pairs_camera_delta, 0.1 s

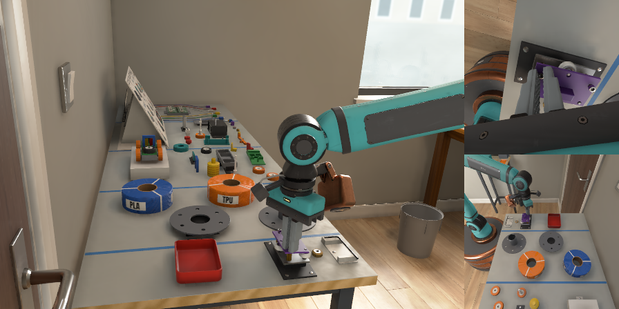R 119 183 820, -4 94 33, -65 -28 71, 7. Base. Camera 494, 4 -95 -32

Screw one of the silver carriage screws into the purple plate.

position x=+0 y=+0 z=+0 rotation rx=-1.4 ry=+28.8 rz=+10.0 grip=-7 | base forward=+0 left=+0 turn_left=+0.0
